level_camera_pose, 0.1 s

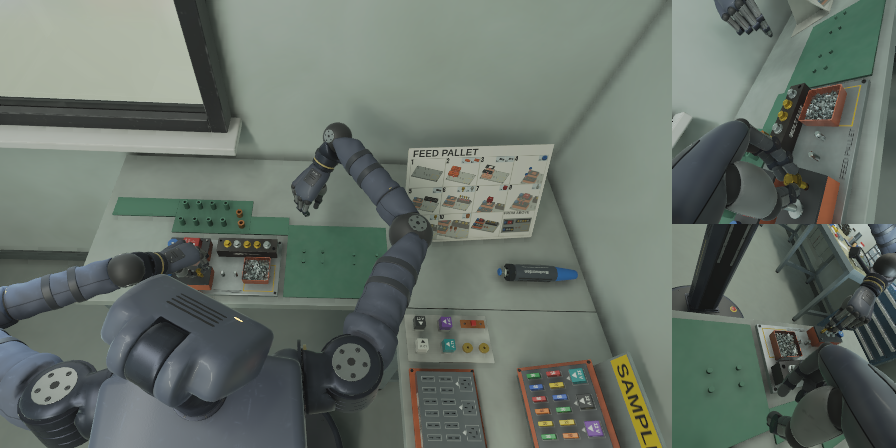R -26 914 644, -2 100 4, -67 2 -74, 9, tips 15 30 124, 15 64 125, 6 44 74, -10 40 66, -21 39 59. L -323 975 478, 3 99 15, -71 13 -69, 8, tips 15 -35 125, 24 -56 125, 7 -59 126, -10 -43 56, -22 -42 51. Camera 1062, 4 84 55, 100 -5 0
R493728411498600504433502426009t500500500i500500500m500500500r500500500l500500500 L419744370503599515429513431008t500500500i500500500m500500500r500500500l500500500

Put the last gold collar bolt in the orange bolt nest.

Rt500501500i500499500m499500499l500500499 L419745370503599515429513431000t501490497i499504499m499508496
